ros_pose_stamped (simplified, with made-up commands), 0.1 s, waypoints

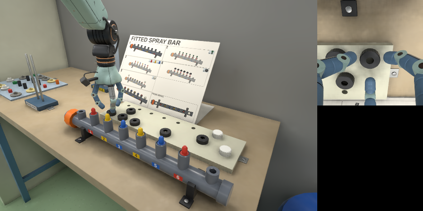R 530 219 49, -1 0 -100, 50 87 -1, 46, tips 0 -31 146, 27 16 147, -27 16 146. Base. Camera 118 -289 353, 73 52 -43, 58 -81 1
pose: {position: {x: 0.5304, y: 0.2187, z: 0.0492}, orientation: {x: -0.258, y: -0.966, z: 0.003, w: 0.004}}
gripper: {position: 0.0460}
thumb: {thumb_x: 0.0000, thumb_y: -0.0311, thumb_z: 0.1465}
index: {index_x: 0.0267, index_y: 0.0157, index_z: 0.1467}
middle: {middle_x: -0.0268, middle_y: 0.0157, middle_z: 0.1464}
base: {forward: 0.0000, left: 0.0000, turn_left: 0.000}

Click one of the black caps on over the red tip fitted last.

pose: {position: {x: 0.5300, y: 0.2195, z: 0.0396}, orientation: {x: -0.258, y: -0.966, z: 0.002, w: 0.003}}
gripper: {position: 0.0457}
thumb: {thumb_x: 0.0000, thumb_y: -0.0312, thumb_z: 0.1465}
index: {index_x: 0.0267, index_y: 0.0159, index_z: 0.1466}
middle: {middle_x: -0.0268, middle_y: 0.0158, middle_z: 0.1463}
